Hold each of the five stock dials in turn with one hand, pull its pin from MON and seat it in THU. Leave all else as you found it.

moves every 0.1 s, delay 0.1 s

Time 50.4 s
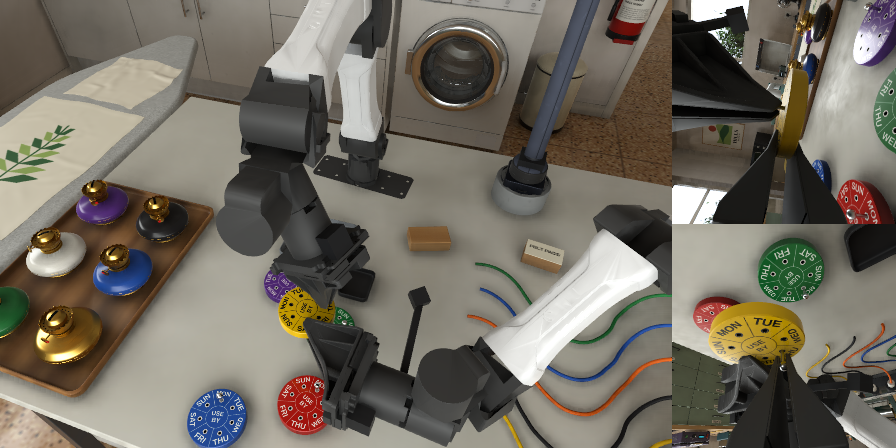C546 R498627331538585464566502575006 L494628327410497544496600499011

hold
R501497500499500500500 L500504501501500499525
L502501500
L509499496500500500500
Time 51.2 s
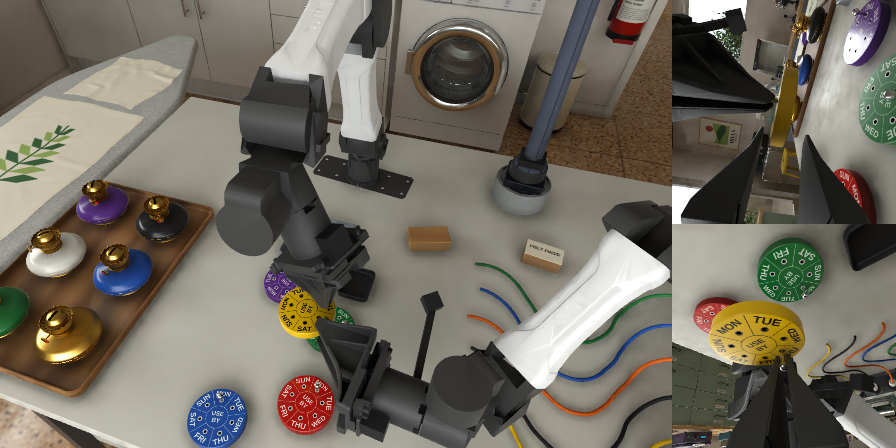C546 R497627331537585463568502573006 L499629325411498545498600499036

R458509494500515501500 L514494493
R459522494500515500500 L506496497
R467534496500514499500 L503497499
R479543497500514499500
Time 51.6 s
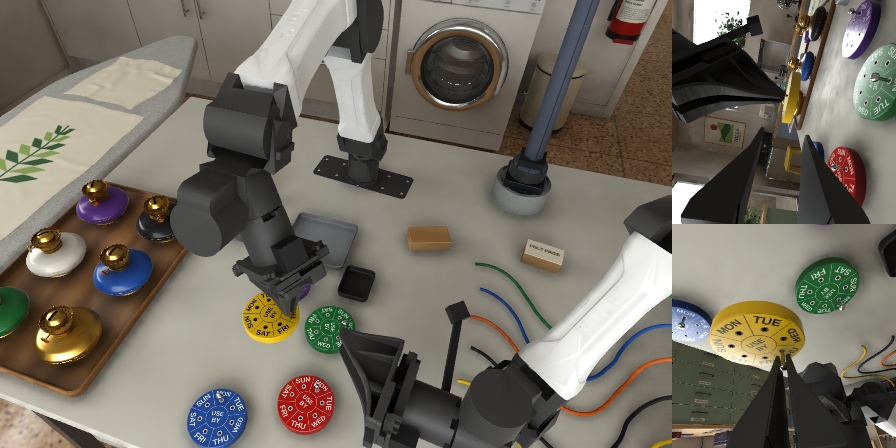C546 R483631330528586457581503559006 L506628321411497545496600499036

R487544498499514500500
R494530498499514500500
R498515497498513500500
R499509499500509500500
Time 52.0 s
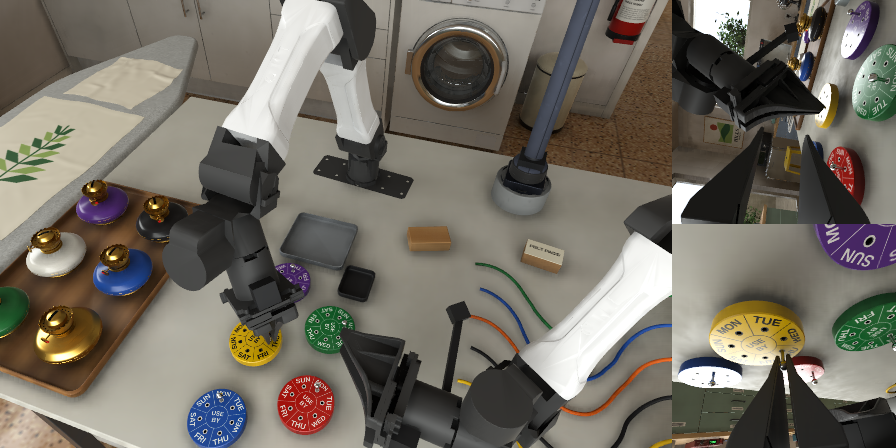C546 R478646329520586453590503543006 L506629321411497545496600499036

R501510502502504500500
R502507502
hold
hold
R502506503501500499512
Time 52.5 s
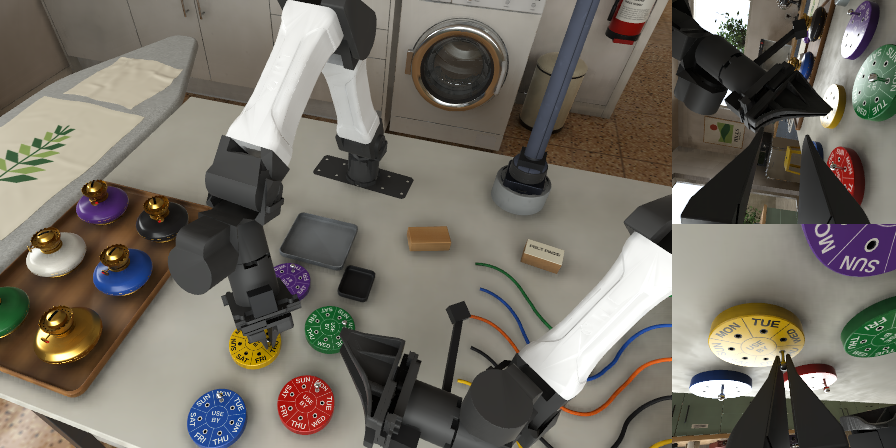C546 R477649329516586451593503536006 L506629321411497545496600499036

hold
hold
hold
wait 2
R501496500501500500500 L501500500500500500500
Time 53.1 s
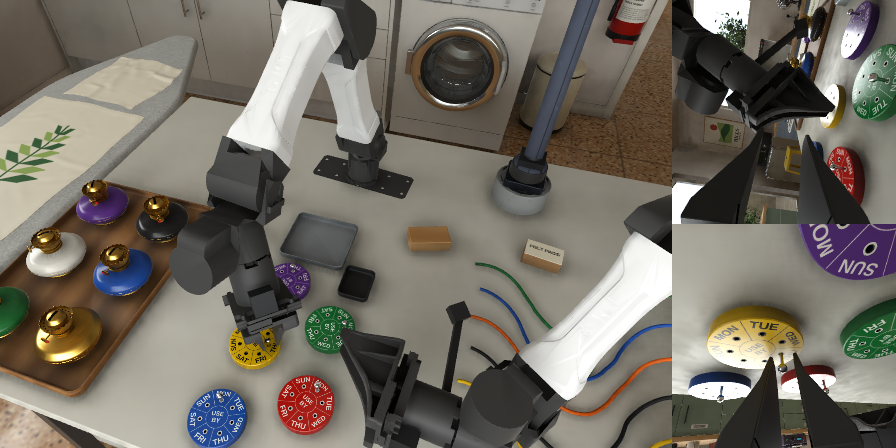C546 R477649329517585451593502536018 L506629321411497545496600499036

R500487498500500501500 L502504500501500499500
R500483498
R499482496 L501500500
R491485488499501500500 L501493496500500501500
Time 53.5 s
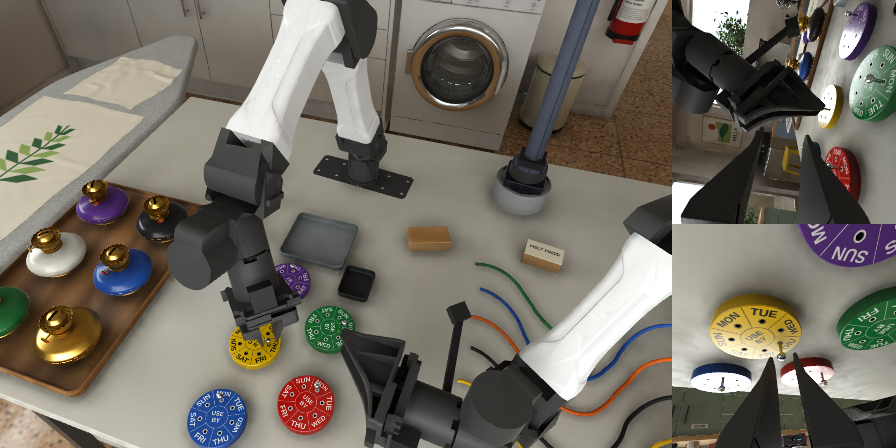C546 R478645329516586452593502536018 L506629321410498545497600500036

R481488477499502500500 L502488491499500501500
R473494466500502500500 L503490487
R469499463501503499500 L503496486
R475503471 L502499489
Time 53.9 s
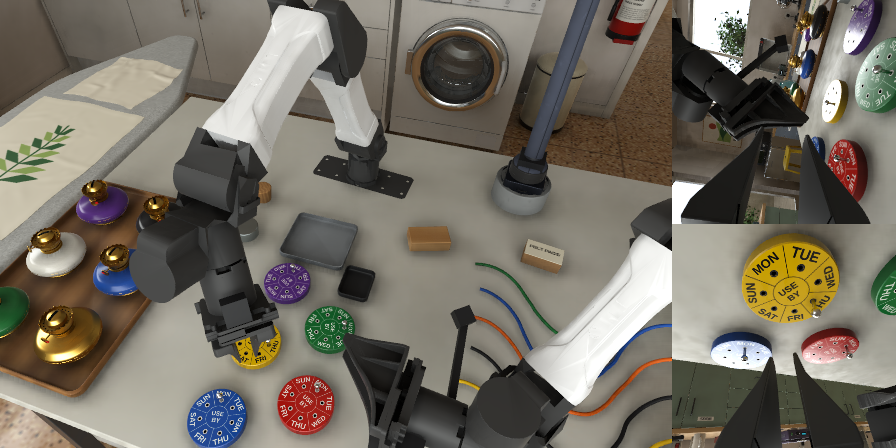C546 R469641319515585450594504534018 L507628318410498544497600500036

R485505482 L501501492
R493506490 L500503495
R496506493 L500505496500500500500
R496505495 L500506497
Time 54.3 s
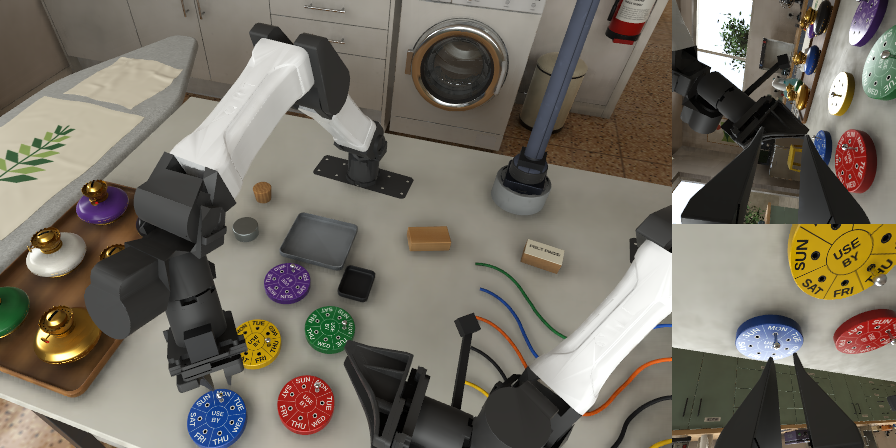C546 R464642311515586450595503532018 L507627315411497545496600498036

R497504496500501500500 L500505497
R498503497
hold
hold
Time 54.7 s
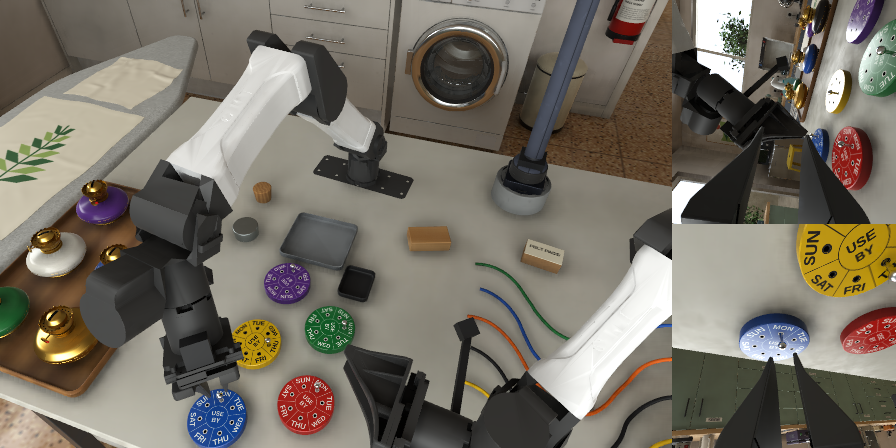C546 R463643310514585450595503532018 L507628315411497545496600498036

hold
R500505500
R501508499
R500514500
R501518501
R501516501
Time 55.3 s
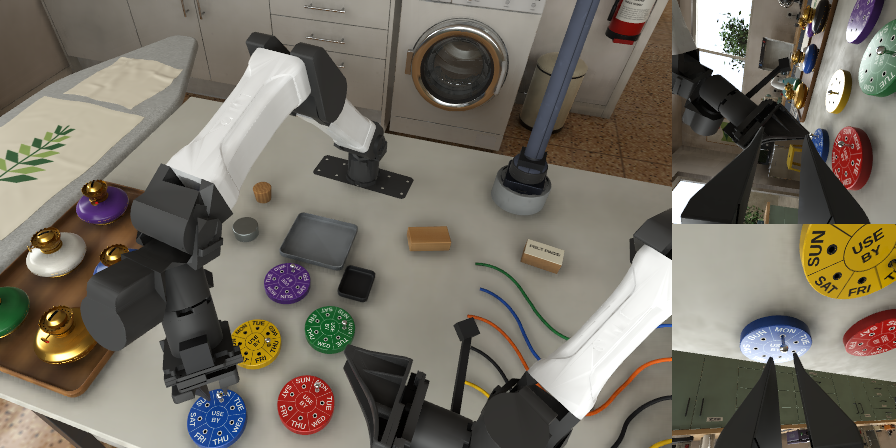C546 R463645309514585450595503532018 L507628315410497544496600498036

R500511500
hold
R501504500
hold
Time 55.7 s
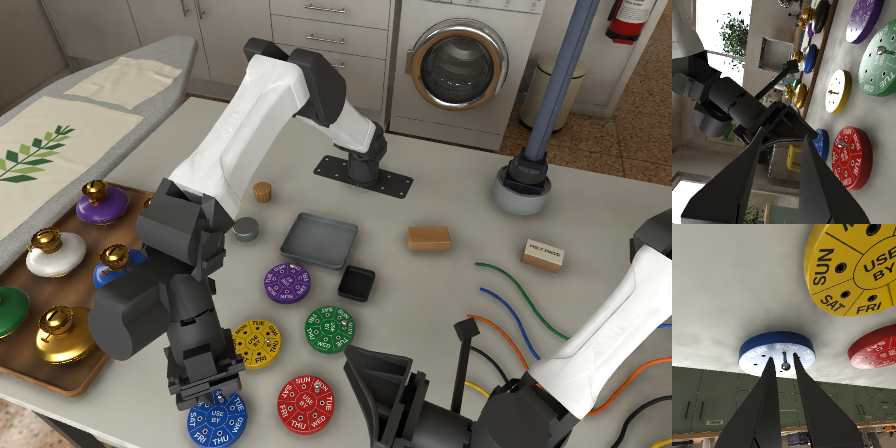C546 R463648309514585450595503531018 L507628315410497544496600498036

hold
R502501500500500500482
R502499500
R502498500
hold
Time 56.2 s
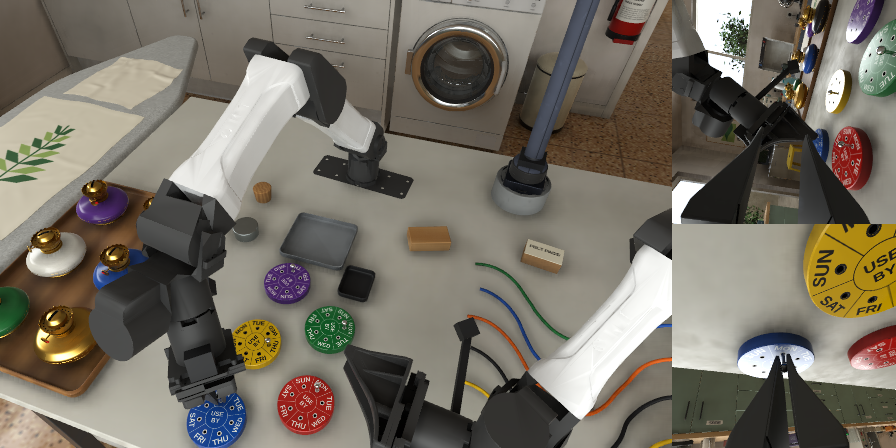C546 R463648309514585449595503532006 L507628315410497544496600498036

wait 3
R500491500499500500500 L499503499
R500483500499501501500 L499504499500501499500
R504468500
R504456501
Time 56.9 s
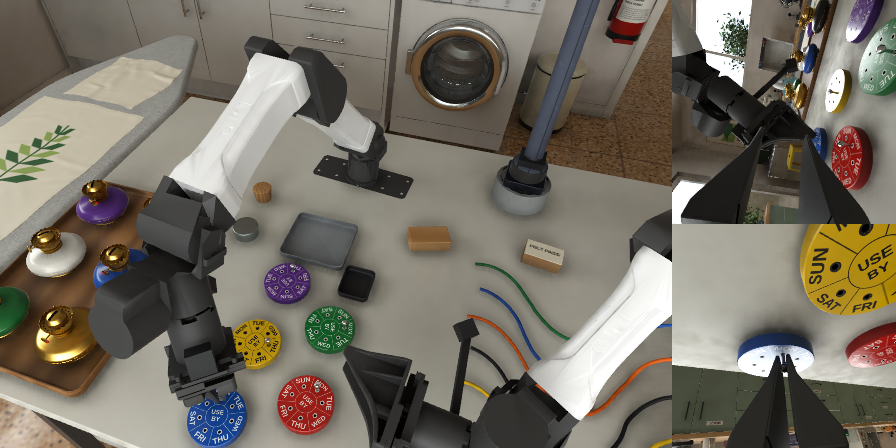C546 R464647310514585450595503531006 L507628315411497545496600498036

R512451504
R522456508498500500500
R533468511
R540478513
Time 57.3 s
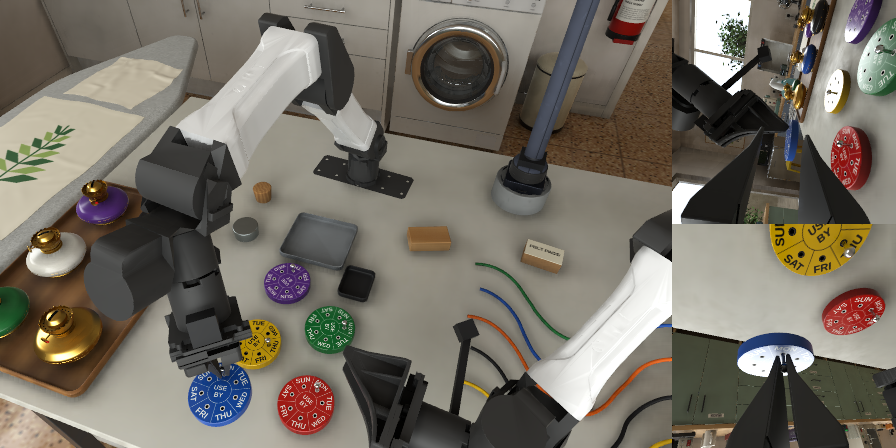C546 R468632312514585450595503531006 L507628315411497545496600498036

R545486517499500501500
R543491518
R531493514498501501500
R517495508
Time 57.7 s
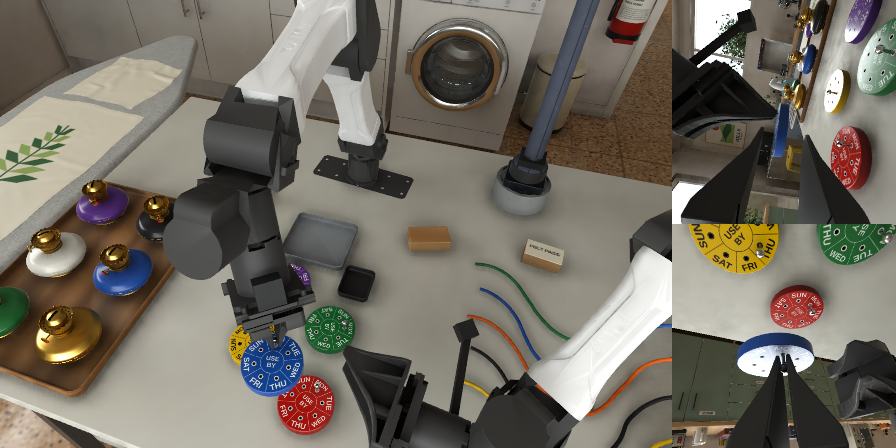C546 R485626318514586450595503531006 L507628315411497545496600498036

R509496503
R506496501
R505496500
R505495499
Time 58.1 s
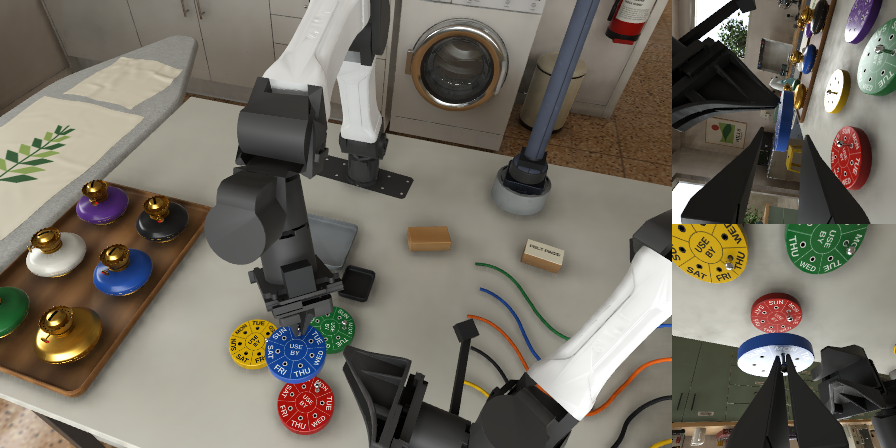C546 R490626321513586450595503530006 L507628315411497545496600498036

hold
R501496498
hold
hold
L500501501500500500500
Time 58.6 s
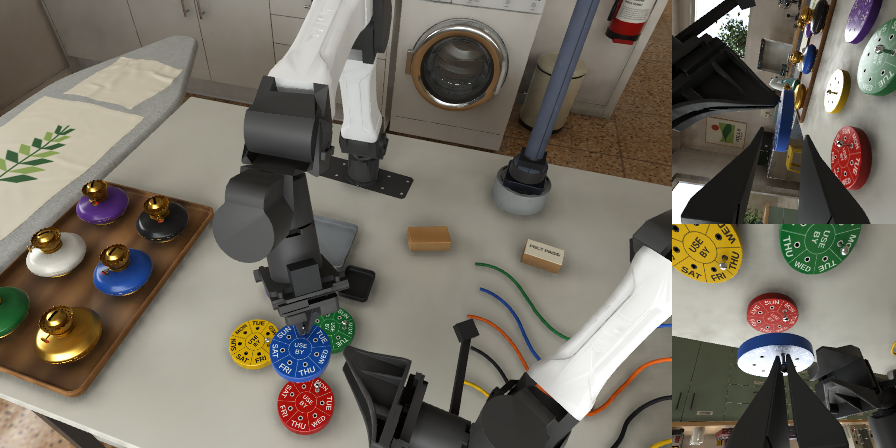C546 R491626321513585450595503530006 L507628315411497545496600498036

L500500503
L494502504
L485503507500499499500
L479501509
L479500510
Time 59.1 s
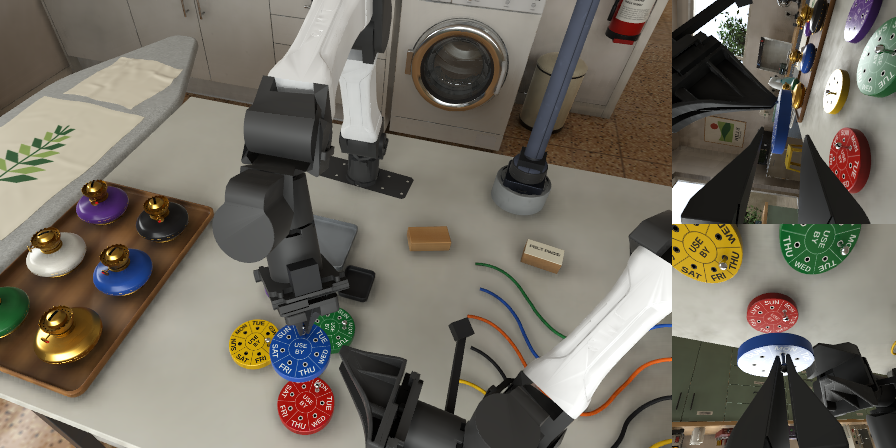C546 R491626321513585450595503530006 L504629316410498545497600498036

L485501507
L491503504
hold
hold
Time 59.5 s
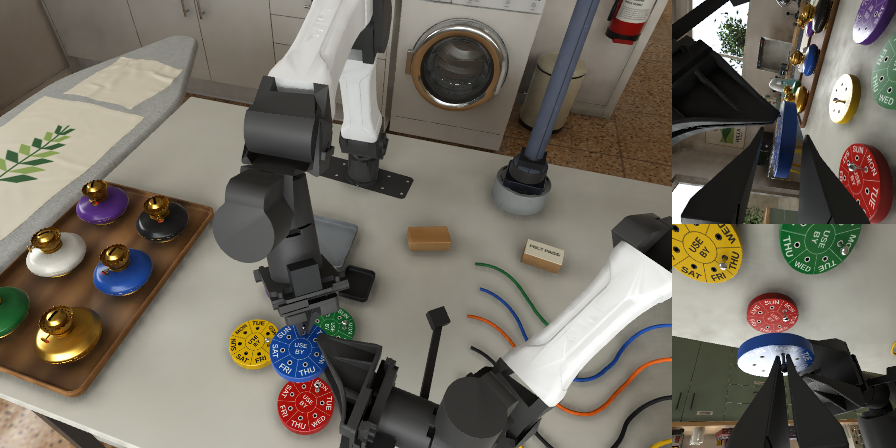C546 R491626321513585450595503530006 L498628319411498545496600497036

hold
L499504501501500499464
hold
hold
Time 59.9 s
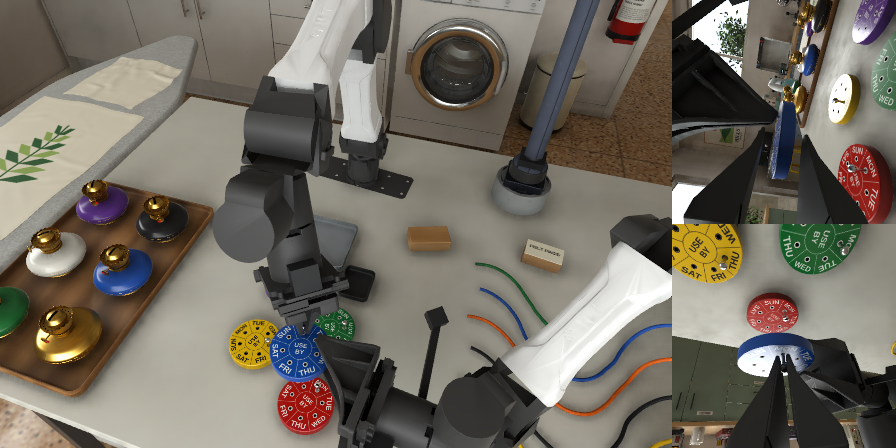C546 R491626321513585450595503530006 L498628319411497545496600498023

L499504500500500500500
hold
hold
R498485495495500499500 L500510501502500496500
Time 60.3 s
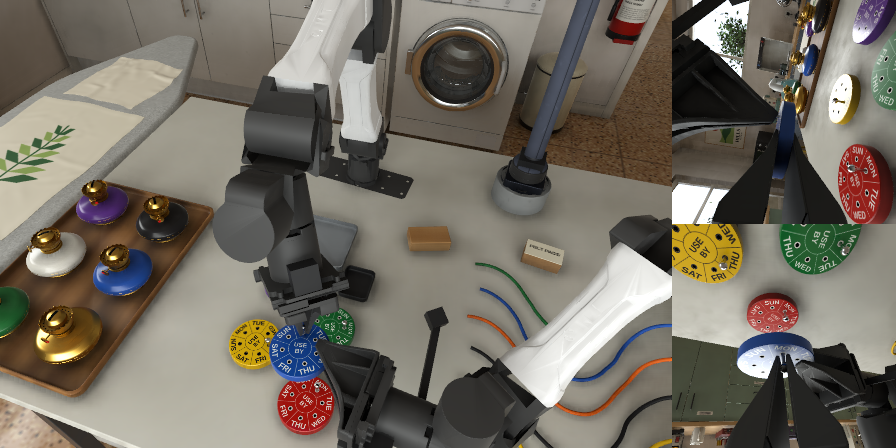C546 R491626321513585450595503530006 L498628319411497545496600497011

R497476493492500499500 L501516502504501493500
R500473491491499499500 L501518502504500493500
R502473491492499499500 L500518501503499494500
R501479493494499499500
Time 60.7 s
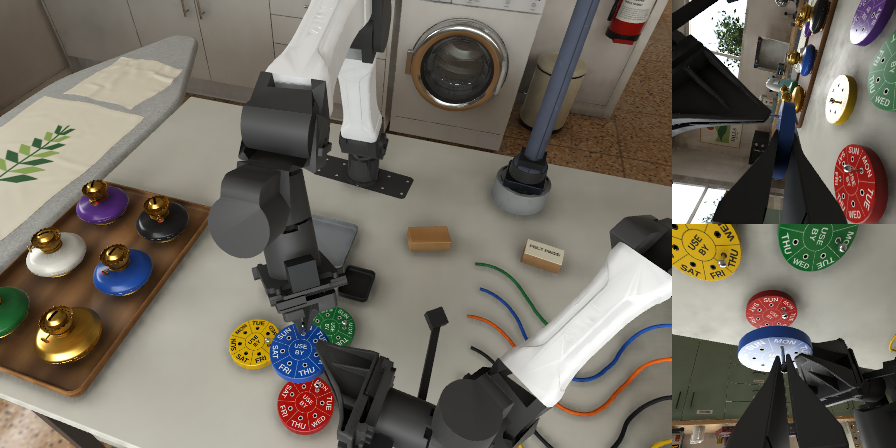C546 R491624321514584448595502530006 L498629319410499544498600499011

R499489500498500500500 L500506500501500499500
R500499505502501500500 L500494499498500504500
R499503506503501500500 L499486500497500506500
R498502504502501500500 L499488501497501505500
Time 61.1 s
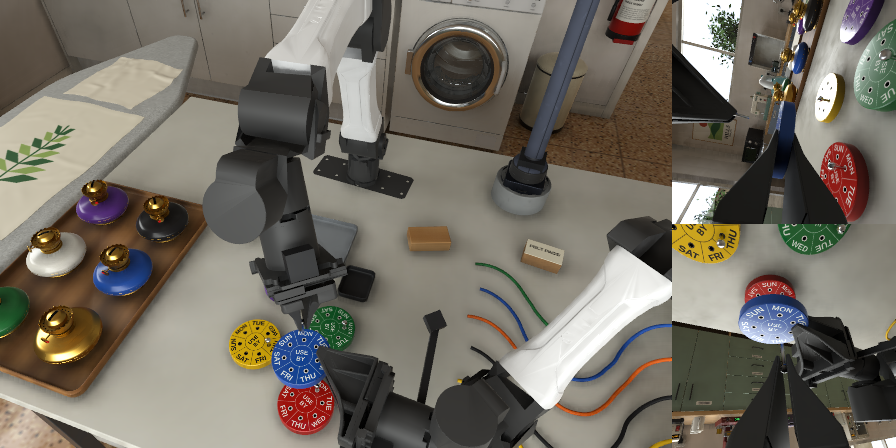C546 R491621320515583447595502530006 L498631319410500544500600500011

hold
R499501501501500500500 L499492501
hold
R499501499501500499500
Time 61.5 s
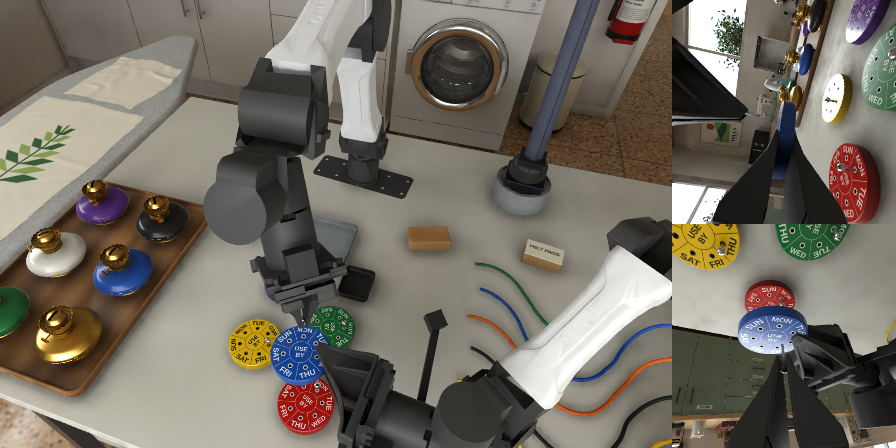C546 R491622321515584448595501530006 L498630319410498544497600499011

R500504492502500499500
R501508484502500498500
R500509480
R501507481 L499494500499500502500
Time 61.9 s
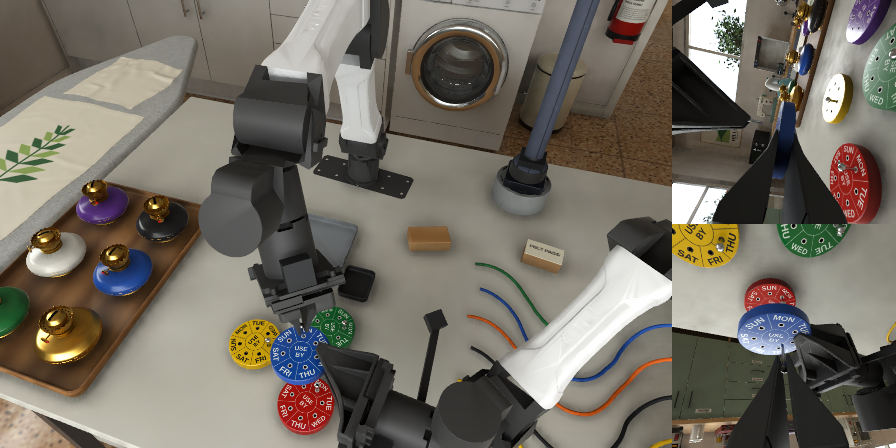C546 R491623318517584449595500530006 L498630319410498545497600499011

R502504485501500500500
R501503489
R501503493 L500493499
R500503495500500500500
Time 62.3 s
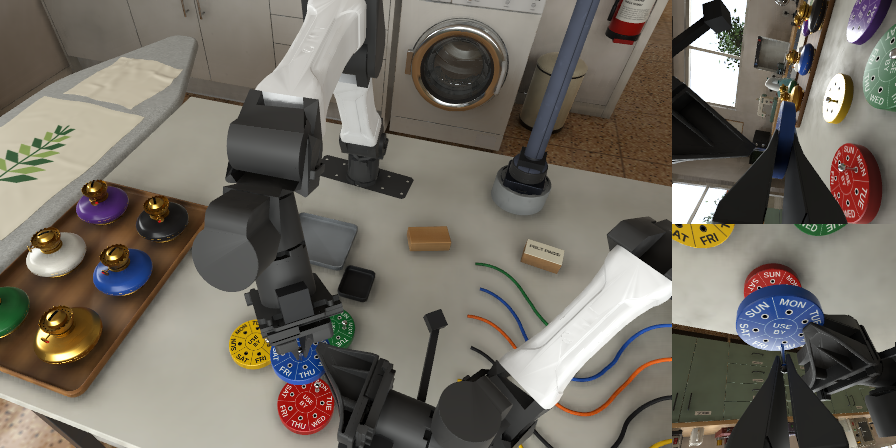C546 R491625312517585449595499530006 L498630319410498544497600499011

hold
hold
hold
R502501499499499499500
R503500500499499498500
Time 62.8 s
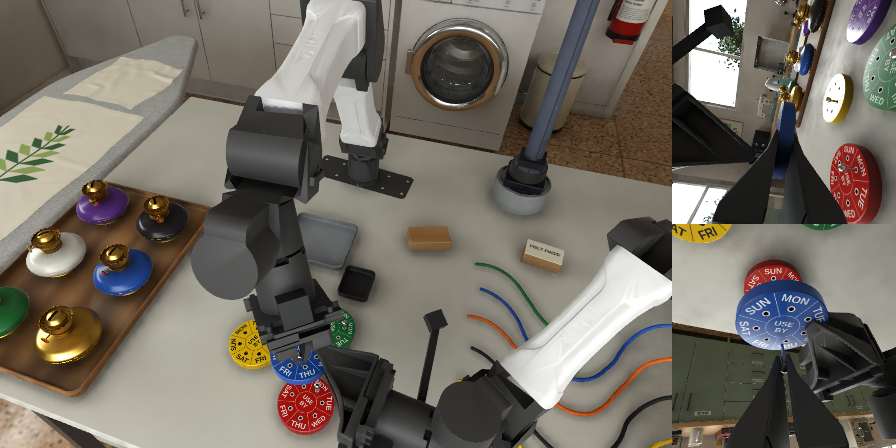C546 R491625311517585449595499530006 L498630319410498544497600499011

R504501501499499498500
hold
R502499500
R501499500
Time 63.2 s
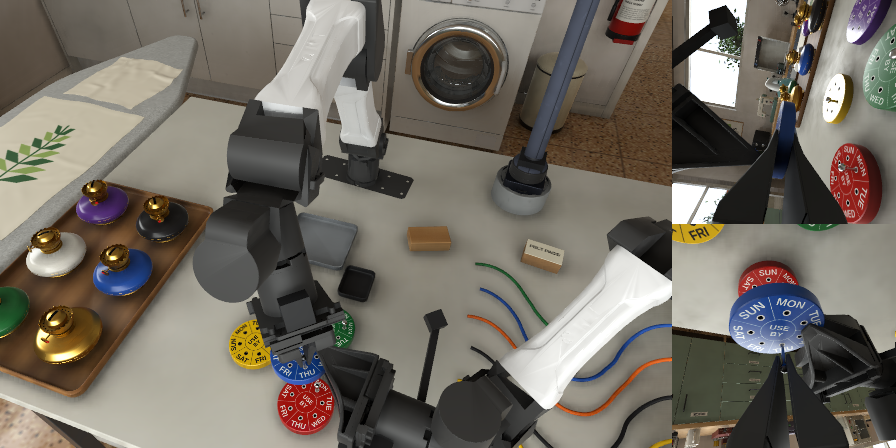C546 R492626311519584449595497531006 L498630319410498545497600499011

R499501501500500500500
R501502501
hold
hold
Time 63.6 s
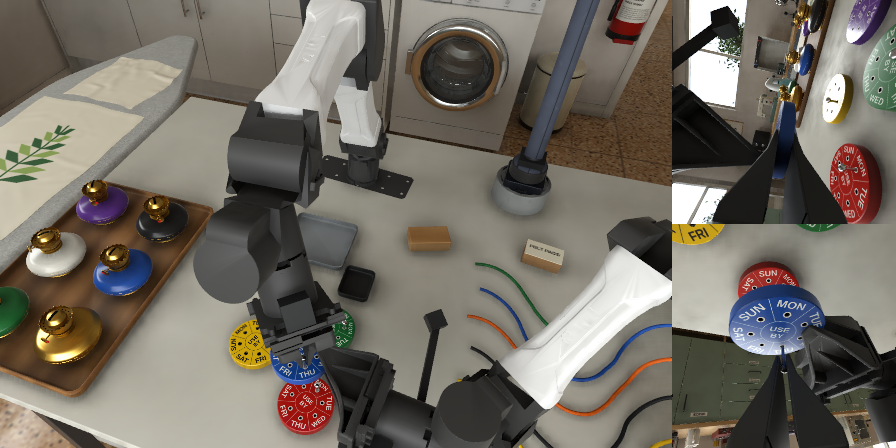C546 R492627311519584449595497531006 L498630319410498545497600499011

R501511506504500501500 L499482499496500506500
R501521511508500502500 L499469498494499510500
R500530517512501501500 L499454499491499515500
R501537522515501500500 L500439500488499519500
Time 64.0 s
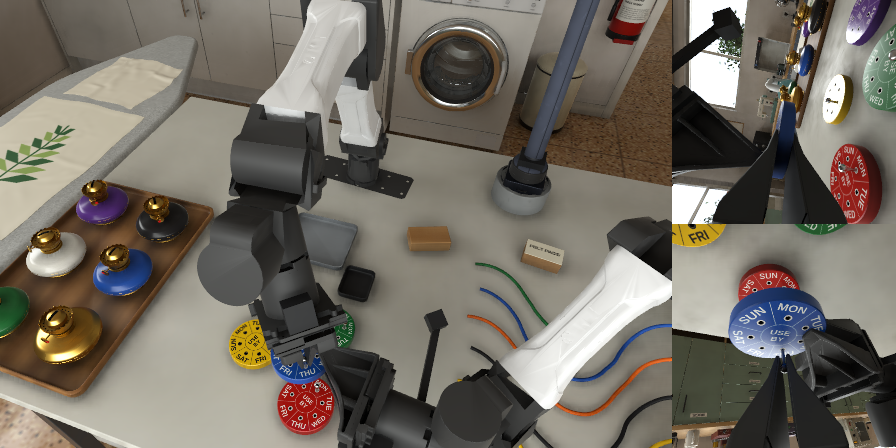C546 R492628311518585450595498531006 L498629319410498544496600498011

R500538523 L500437501487500520500
R499536521514501500500 L501440502488500519500
R501526515511501500500 L501454499491499514500
R499515509506501500500 L501471498495499509500
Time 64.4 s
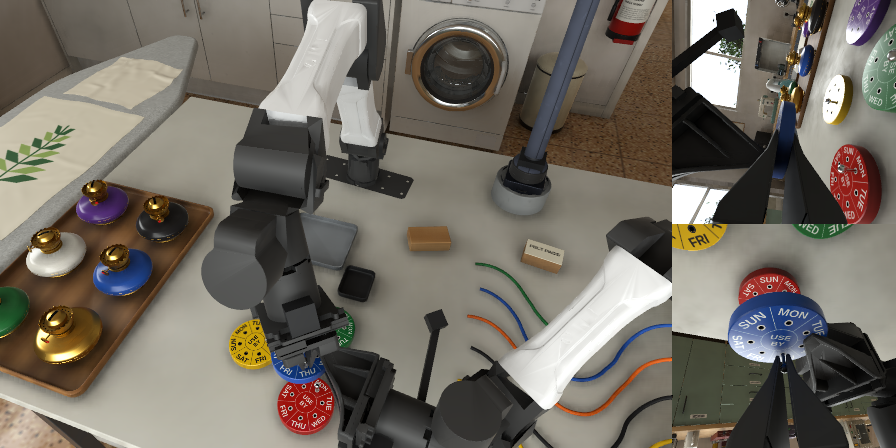C546 R492629311517585450595499531006 L498629319411498545496600498011

R498505504502500500500 L500489501498500503500
R499497498499500501500 L500504501501500499500
R499495497498500501500 L500507498501499498500
L500507500
hold
L500507500
L500507500502499497525
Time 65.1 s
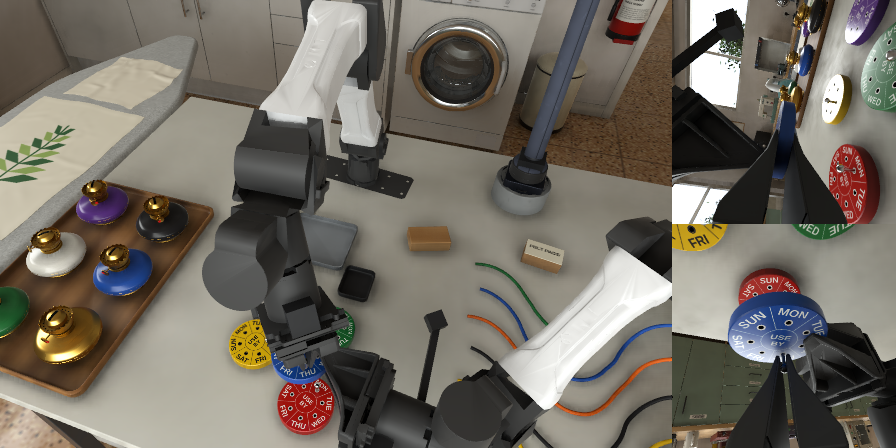C546 R492629311518585450595499531006 L498630319411498545497600498011

R499496498 L501506499501499498500
R500498499499500500500 L502504499500500500500
L510497493
R500497498 L518490490500500501500
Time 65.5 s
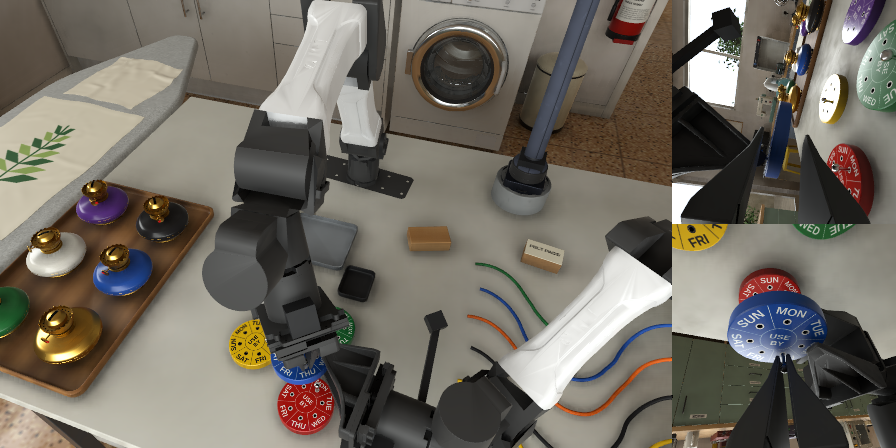C546 R492629311518585450595499531006 L499631319410498544497600498036

R493497495500500502500 L521489487500500501500
R484498492500500504500 L517489489
R471500487 L511491494
R462502485500499501500 L506493497
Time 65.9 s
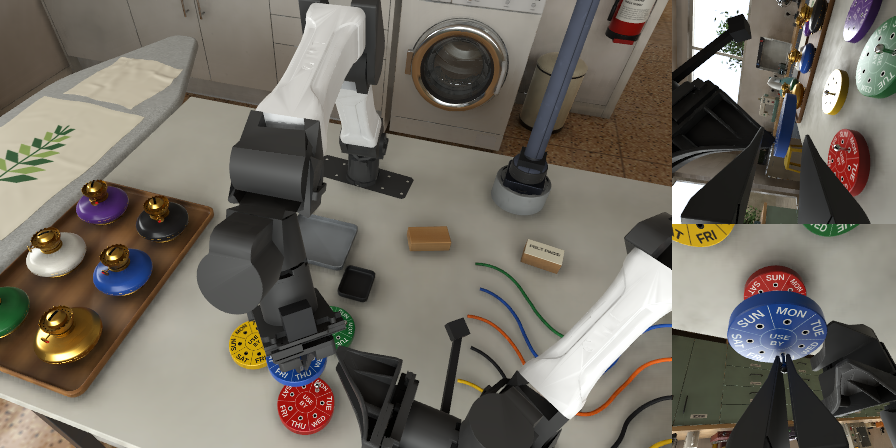C546 R490629310516585450595501531006 L505629315411498545497600499036

R459503483
R462505484500499500500 L501495500
R467514488499499500500
R471526492
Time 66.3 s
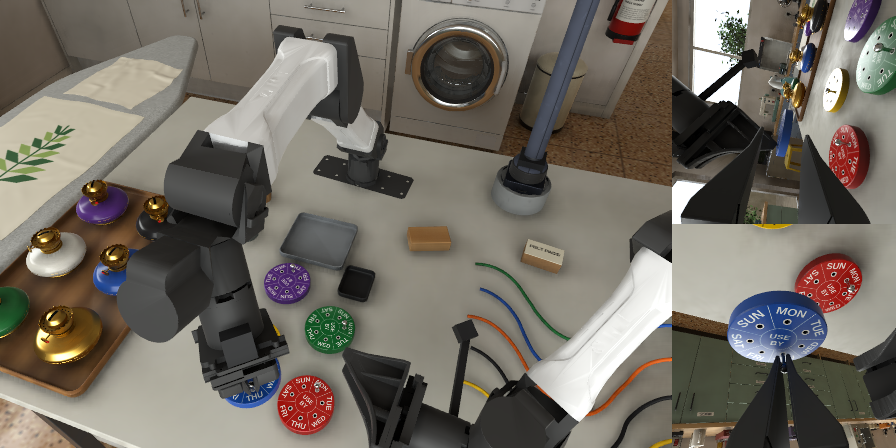C546 R475630304515585450595502532006 L506628315411498545497600499036

R478536492500499500500
R483538489500499500500
R490530492
R496519496500499500500
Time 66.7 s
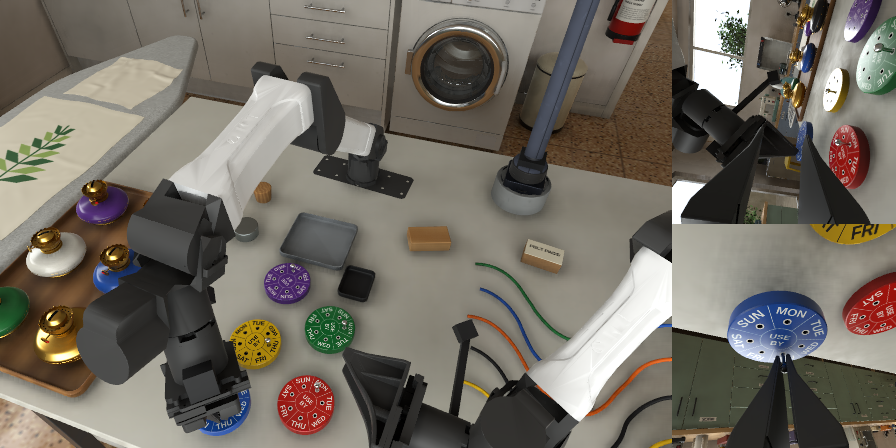C546 R465643300516586451594502533006 L506628314411498545497600499036

R499511499500499500500
R499510501501500499500
R501508501501500499500
R501507501
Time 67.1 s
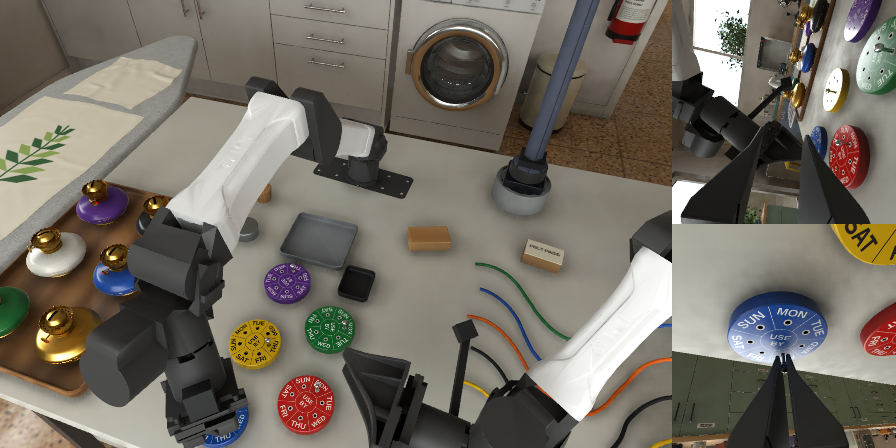C546 R464649300516586451594502534006 L506628314410498545497600499036

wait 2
R500508502501500499512
hold
R501507501
hold
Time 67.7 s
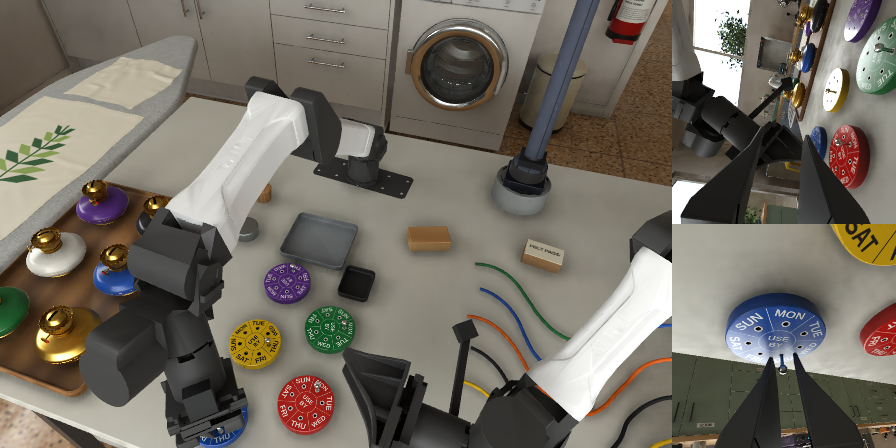C546 R465649300516586451594502534018 L506628314410498545497600499036

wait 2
R500496501500500500500 L501498499500500500500
R500486500 L501501498
R499484501 L501501499500500500500
R499485500 L501500499500499500500
R504491501500501500500 L502498499
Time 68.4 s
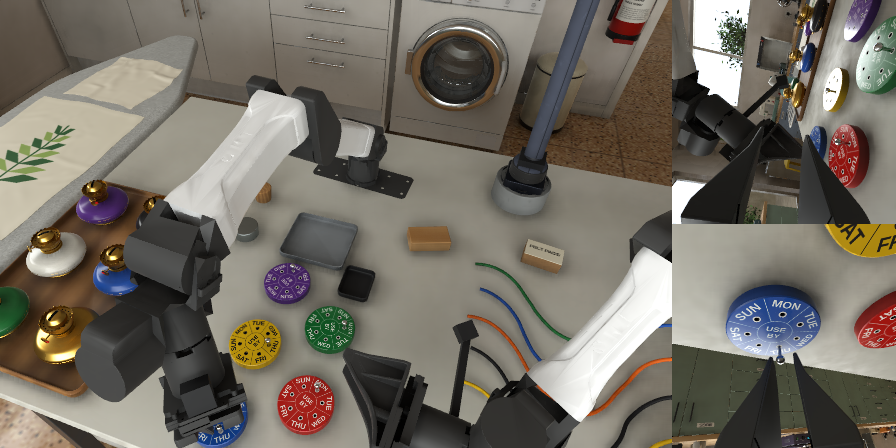C546 R465645300517586451594501534018 L507629314410498544497600499036

R508493503500503500500 L504496498500497501500
R517492507499505501500 L506492497499495501500
R525491510498507501500 L508490497499494501500
R533491513498510501500 L510488496499492502500
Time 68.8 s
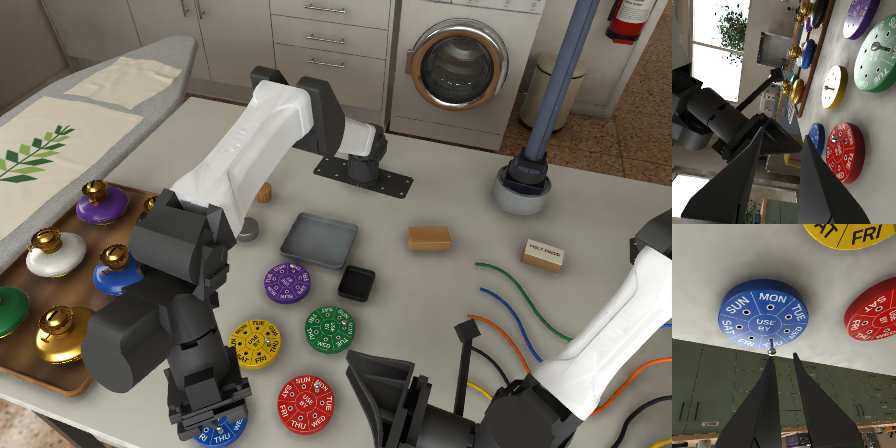C546 R468643301515586451595501531018 L508629314409498541497600499036

R537492514498511501500 L512490495499490502500
R541498519499512500500 L514494494500489502500
R540503520499512500500 L513498494500489501500
R531505517500509500500 L509500496500492501500
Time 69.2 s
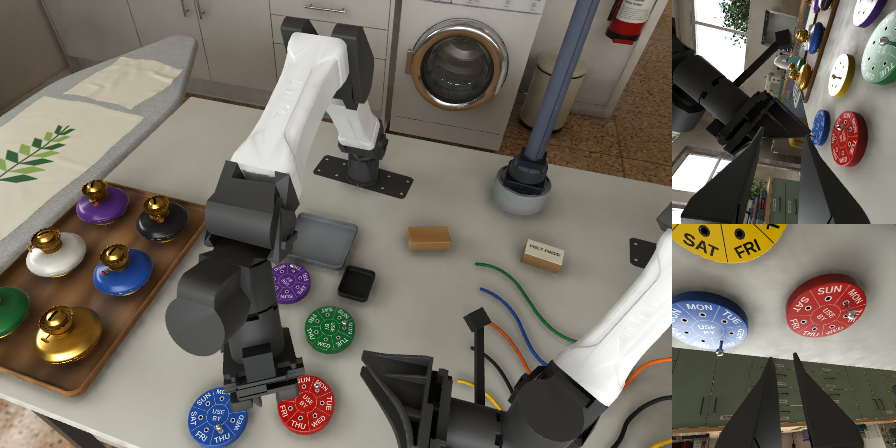C546 R483641306507585448598502517018 L512626312405497530496600498036

R520504511500506500500 L506499498500495501500
R512500505499504500500 L504498498499497501500
R508498503 L503498498499497501500
R506497502 L502498498
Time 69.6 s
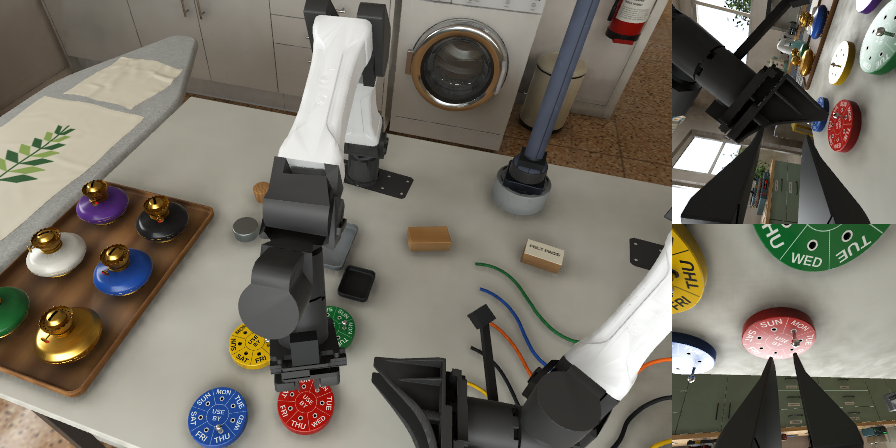C546 R492643311502585448600502508018 L515628311402497522496600498036

R506498501499501501500 L502498499
R504499501
hold
hold
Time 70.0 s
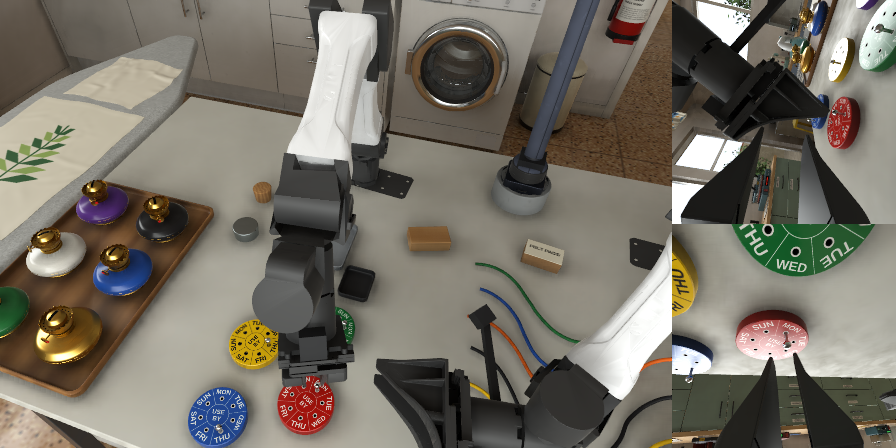C546 R494643312501585447600503506018 L515628311402496520496600498036

hold
R502502499499500499500
R504506499499500498500
R505510499
R502512500
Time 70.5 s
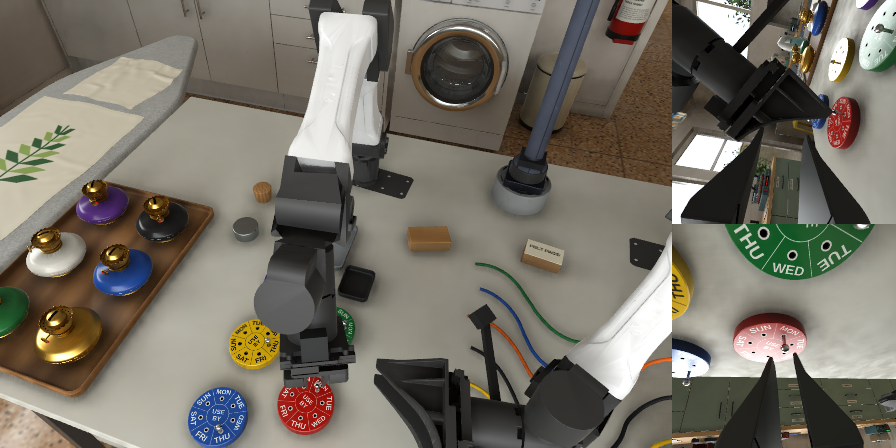C546 R495644312502585447600501506018 L515628311402496520496600498036

R502512500500500499500
R502510501
R502507500
hold
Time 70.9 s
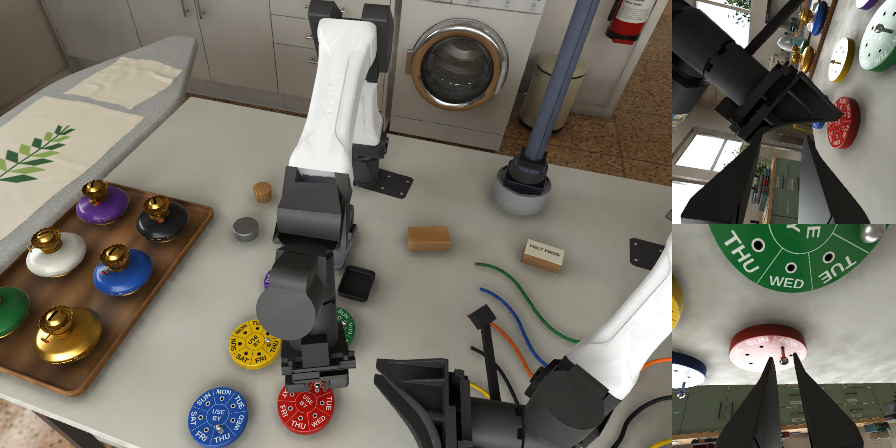C546 R495647312503584446600501506018 L515628311402496520496600498036

hold
hold
R501503500501500499482
hold
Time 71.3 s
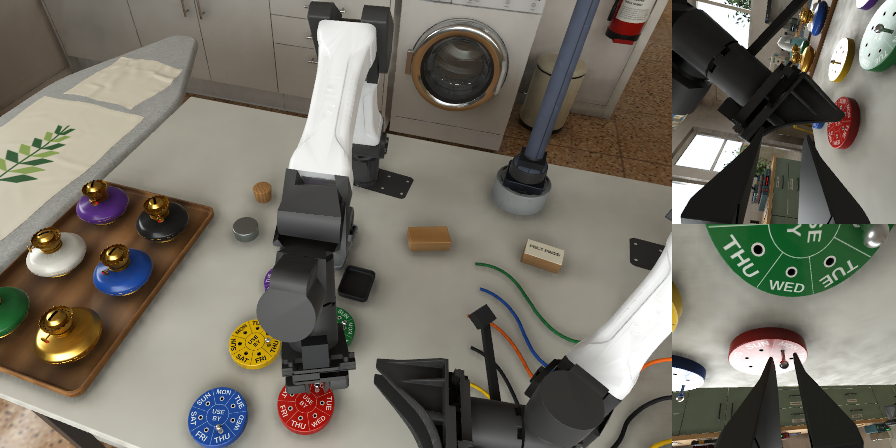C546 R495648312503584446600501506018 L515628311402496520496600498036

hold
R502502500
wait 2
R501493499499500500500 L500497501500499500500
R501481498 L499498503500499499500
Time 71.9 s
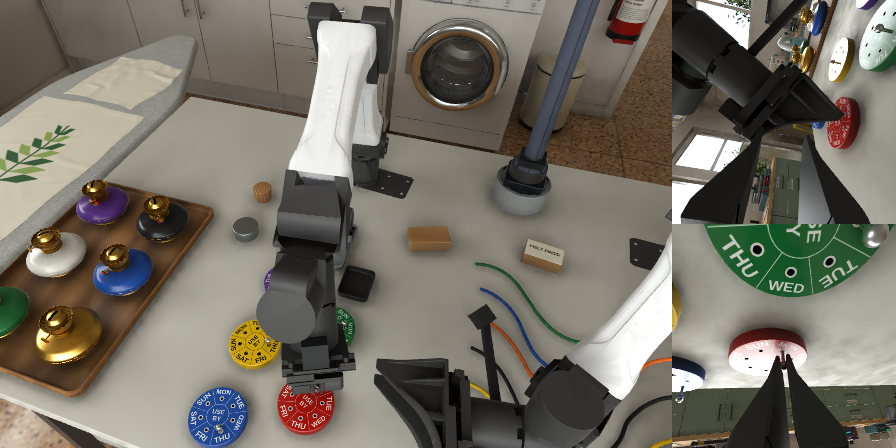C546 R495648312503584446600500506006 L515628311402496520496600498036

R500465499
R502452500
R511445505 L500498502
R517448510 L498498502
